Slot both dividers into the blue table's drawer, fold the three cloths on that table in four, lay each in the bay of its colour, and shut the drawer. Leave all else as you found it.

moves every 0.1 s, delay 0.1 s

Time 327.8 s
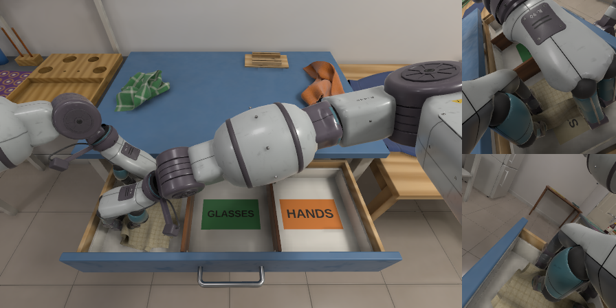C550 R435640309476597500403476501000t522549651i530568653m506568653e581562327 L436638335476597499403476501000t522451651i530431653m506430653e340552269 E500550

hold
hold
hold
Rt501511497 L500500500
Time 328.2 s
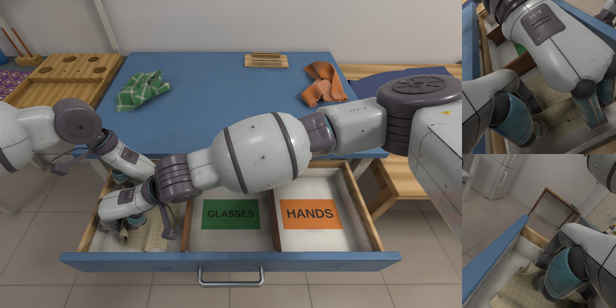C550 R434643310475597500403475501000t522549651i530568653m506568653e580566326 L434641335474597500403474501000t522451651i530431653m506430653e340553269 E500550

Rt501505499i500497499m500501500 Lt500496499i500503499m500498501
Rt500493501i500507500m500510501 Lt499508501i500493500m500492501
Rt499485502i500514501m500515501 Lt499515502i500487501m500488501
Rt499484502i500514501 Lt499516502i500486501m500490501
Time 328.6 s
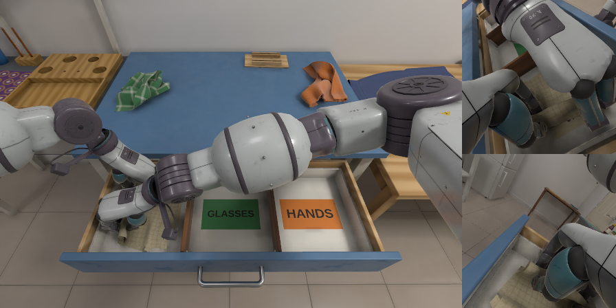C550 R434643310475597501403475501006t522546652i530572653m506574654e580566326 L434641335474597500403474501008t522454651i530428653m505425653e340552269 E500550

Li500492501
Rt500496500
Lt500501500
hold
